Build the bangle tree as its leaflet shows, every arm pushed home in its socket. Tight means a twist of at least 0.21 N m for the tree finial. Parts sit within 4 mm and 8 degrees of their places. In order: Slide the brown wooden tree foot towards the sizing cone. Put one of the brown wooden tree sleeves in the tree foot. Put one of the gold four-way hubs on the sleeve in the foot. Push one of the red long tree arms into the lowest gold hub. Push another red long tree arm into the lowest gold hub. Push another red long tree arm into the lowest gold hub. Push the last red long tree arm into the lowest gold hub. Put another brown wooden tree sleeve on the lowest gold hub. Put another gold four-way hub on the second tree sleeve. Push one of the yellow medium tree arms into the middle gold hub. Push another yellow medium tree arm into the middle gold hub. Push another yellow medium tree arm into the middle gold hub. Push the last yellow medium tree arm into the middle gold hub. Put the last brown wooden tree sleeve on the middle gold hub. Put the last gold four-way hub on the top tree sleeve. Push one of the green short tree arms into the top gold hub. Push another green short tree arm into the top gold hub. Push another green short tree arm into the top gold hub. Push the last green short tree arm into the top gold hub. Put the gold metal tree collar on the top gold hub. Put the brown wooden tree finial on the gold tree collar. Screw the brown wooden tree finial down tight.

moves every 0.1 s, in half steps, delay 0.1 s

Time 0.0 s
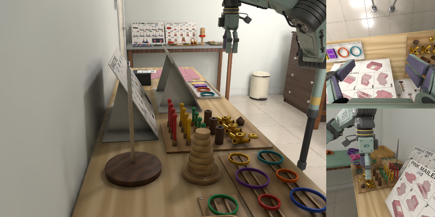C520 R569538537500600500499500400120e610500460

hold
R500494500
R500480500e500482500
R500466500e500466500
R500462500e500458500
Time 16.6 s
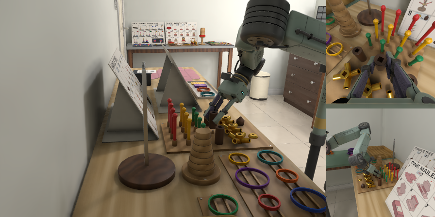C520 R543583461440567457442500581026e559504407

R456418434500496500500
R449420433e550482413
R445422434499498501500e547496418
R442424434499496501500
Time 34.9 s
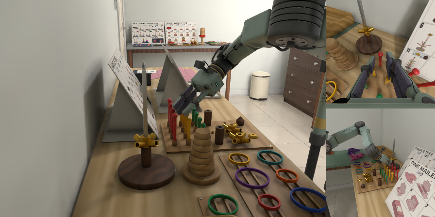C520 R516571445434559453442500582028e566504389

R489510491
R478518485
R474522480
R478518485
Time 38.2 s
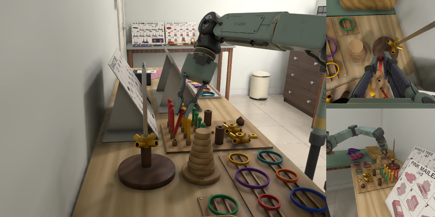C520 R514562416464585461407469519015e583512363

R504500463524470500500
R504500463525470501500
R504500466525472501500
R506502465525472501500
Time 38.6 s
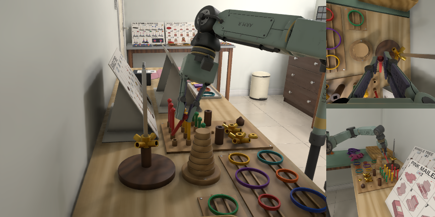C520 R515562409472591469405468493015e588516357

R504502463524470500500
R504504463524470500500
R504502466525470501500
R507504466525472501500
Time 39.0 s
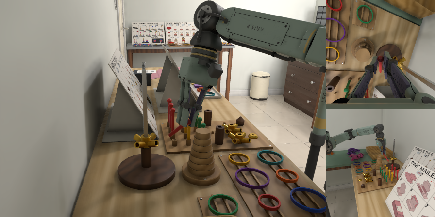C520 R515562402476595479409471471015e594522352

R506504465524472500500
R506506465526470498500
R507506466527470500500
R508506468525470501500
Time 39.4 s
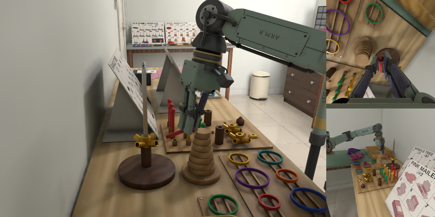C520 R517563395479598492417478448015e600527348

R505506471524472500500
R505508471524470500500
R503510473523472501500e533522486
R499510479521476502500e535486487
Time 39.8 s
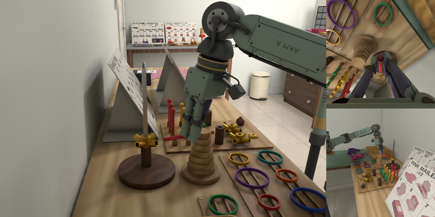C520 R518564388480598507432491427015e607533345

R495508491514484501500e534440490
R490506498508490500500e526410498
Re511434503
hold
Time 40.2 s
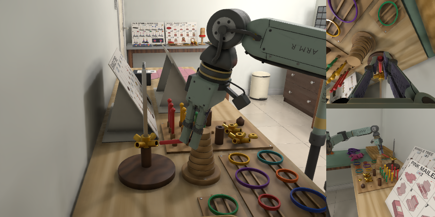C520 R517566386478596515442499418015e613524343

hold
hold
R497502503e501488501
R494504505500498500500e498478504
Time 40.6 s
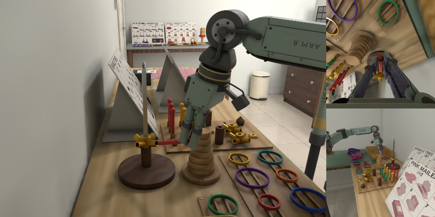C520 R517566385477596515443500418015e614521343

R490504507e493476507
R487506509e488482508
R484506512e484484509
R482508513e483482511
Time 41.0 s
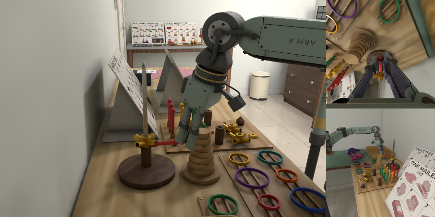C520 R515567387477596515444500417015e612517344

R480508513e483482511
R481508512e483484511
Re490490507
hold
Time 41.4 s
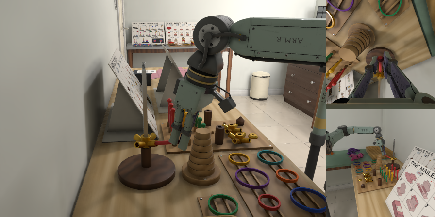C520 R511569389477596515444500417015e609513346

R497502503
hold
R497502503501500501513
hold
hold
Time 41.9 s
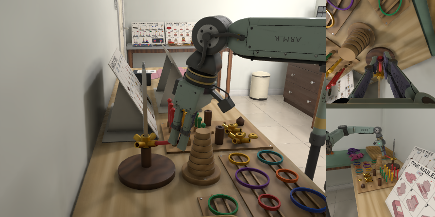C520 R511569389478596515444500417015e609513347

hold
hold
hold
hold
R504482496
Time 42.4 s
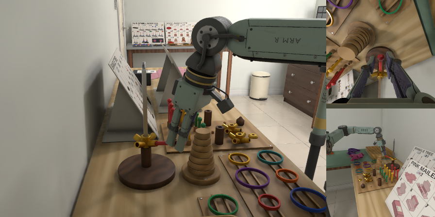C520 R511569390477596516444500417028e609513347

R507466499500502500500
R506458524499512499500
R500466557499522499500
R492482583500530500500
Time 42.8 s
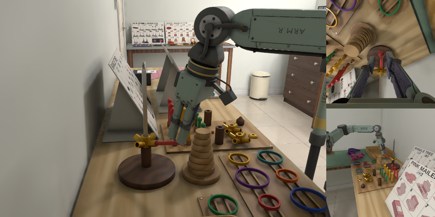C520 R512564391478596516441500419028e609511347

R490496596500534500500
R489504603500538500500
R487508599499536499500
R489506600500538500500
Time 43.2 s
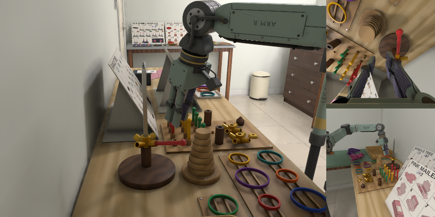C520 R510562409482596520424500435028e599510352

R489504594500536500500
R492502592500536500500e442514540
R495502592500538500500
R498500583500536500500
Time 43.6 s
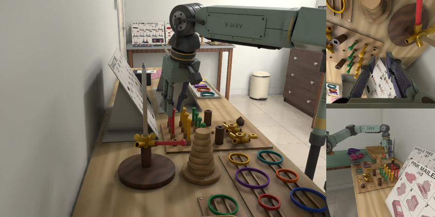C520 R508563429489597524410500457028e586511360

R501498578500536500500
R503500568500534500500
R505506558500530500500
R503512538500518500500
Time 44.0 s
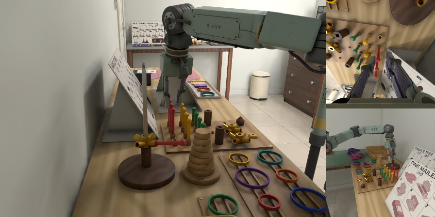C520 R508563445495597525402500482028e577513369

R501516521500508500500
R498512507
R500506503
hold
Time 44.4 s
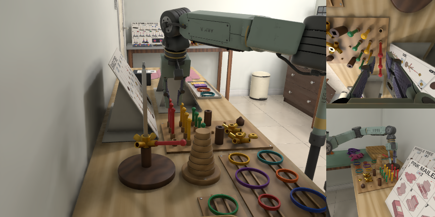C520 R508565451498597525400500490028e574515372

hold
R500516506
R500530508
R500536511500502500500
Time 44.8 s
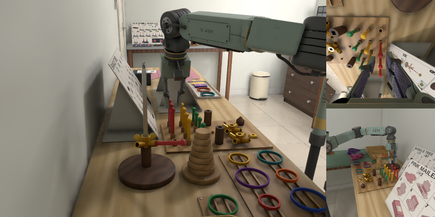C520 R508567451497597526401500490028e574515372

R498530507
R498518504
R500508500
hold
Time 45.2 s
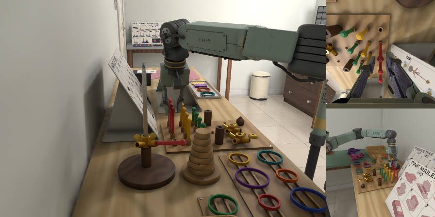C520 R508573453498597526400500491028e572518373

R500500500500500500473
hold
hold
hold
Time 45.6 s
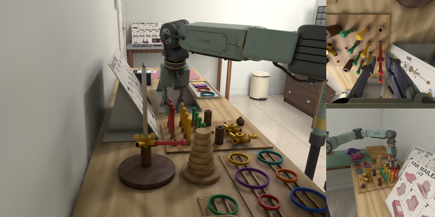C520 R508573453498597526400500491023e572518373

hold
hold
hold
hold
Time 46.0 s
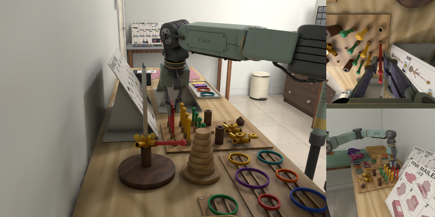C520 R508573453498597526400500491014e572518373

R500482500
R500462500
R502448496494502503500
R502448493487504507500
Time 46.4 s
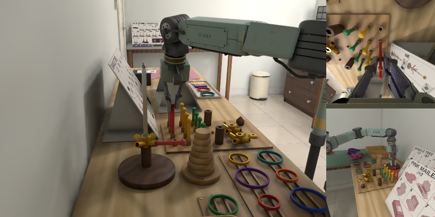C520 R508568453497597525400500491014e573516373

R503466489478508509500
R503486486470510511500
R504502483465510513500e496464522
R505504485465510513500e496470522
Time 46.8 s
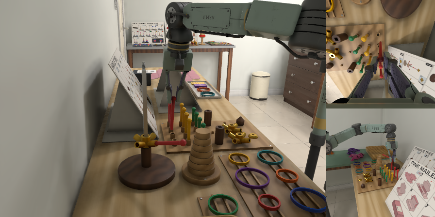C520 R508562450491599509400492497014e573507376

R504506483467512514500e494482520
R504506483465512516500e489494518
R504506483465512513500e489494518
R504508483465512513500e489494521
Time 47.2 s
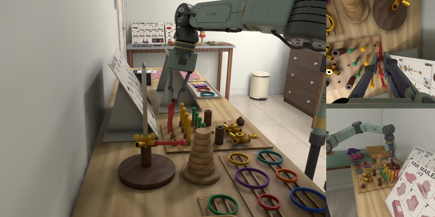C520 R509563447483598490402483507014e572503380

R504508483465512513500e488502519
R504508483465510516500e489496521
R502506485467510514500e492486524
R502506485465512513500
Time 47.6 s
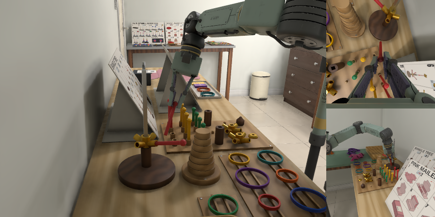C520 R510565444470589466405476521014e570503384

R504508483465512513500
R504508483465512513500
R504506483467510514500
R502506482467510514500
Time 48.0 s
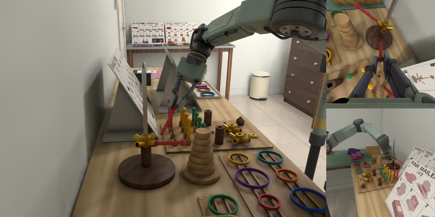C520 R510566440459575449410475535014e568499389

R502508482468510513500
R499508482473510512500
R496506484480506508500e493504510
R495506486490504504500e494514497
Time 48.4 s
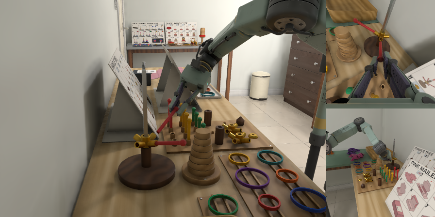C520 R511568436448559438415475547014e567496395

Re496514493
R499502496
R500500500
hold
hold
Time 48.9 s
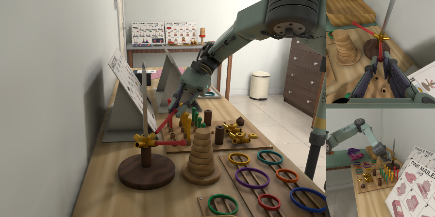C520 R510569435447557437416476548014e566498394

R496502498
R492504494499498501500
R491506490
R491506487
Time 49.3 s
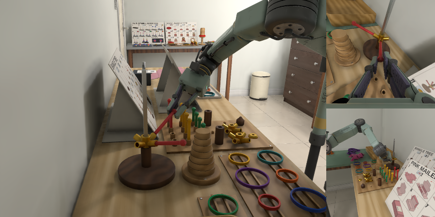C520 R509569434448556436416475548014e566499394

R489506483
R487508482
R487508482
R487508482
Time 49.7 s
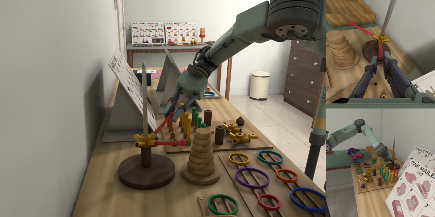C520 R506571431448556436415475547014e566500392

R492506488500498500500
R496502496
hold
hold
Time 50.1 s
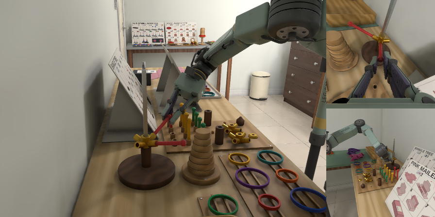C520 R505571429448556436415476547014e567500391

R497502497500500500514
hold
hold
hold
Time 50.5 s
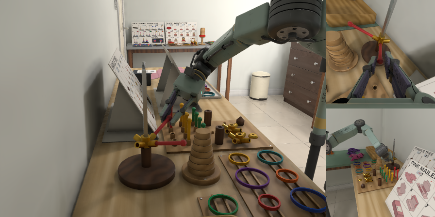C520 R505572429448556436415476547026e567500391

hold
hold
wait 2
R511488512
R520478528500502500500
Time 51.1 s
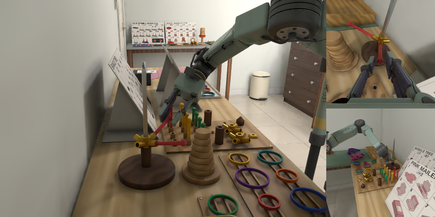C520 R505572429448556436415476547029e567500391

R527470556494508500500
R529470579490514498500
R526476599485524498500
R520484604482528498500
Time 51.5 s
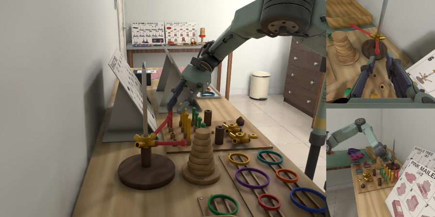C520 R511566442444554437419478554029e565498397

R517490607479530498500
R515496608479532498500
R515504608480532496500
R513516605482532498500
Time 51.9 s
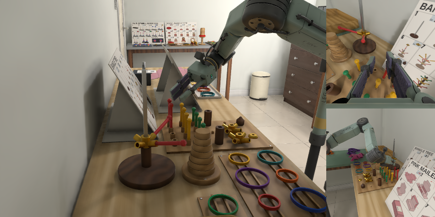C520 R514564464431546444433489573029e561497414

R507532594482530498500
R501542575485526498500
R491536541490516498500e494516538
R485522514497508500500
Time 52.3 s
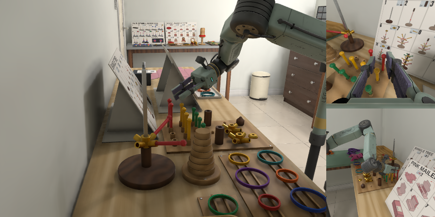C520 R515570481422541452448500585029e558501430

R487510498
hold
hold
hold
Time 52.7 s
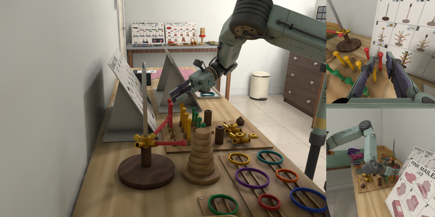C520 R513572482421541454449500586029e557502432

R488506492
R474512483
R470516479
R474512483
R485506492
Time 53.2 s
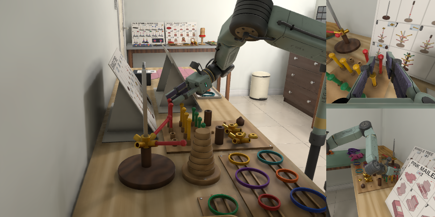C520 R509574479421541453449500586029e557503430

hold
hold
R501500499500500500472
hold
